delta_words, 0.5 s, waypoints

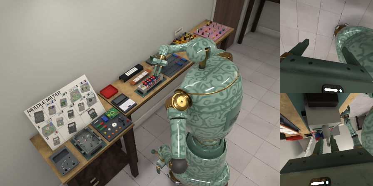R 44 1105 1263, -37 50 -79, 91 1 -42, 22. L 69 1486 714, 0 100 0, 70 0 71, 110. Base. Camera 1983, -5 71 70, 100 7 0

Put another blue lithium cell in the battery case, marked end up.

R right 19 up 40 away 14 tipaway 5 ccw 3 tipleft 1
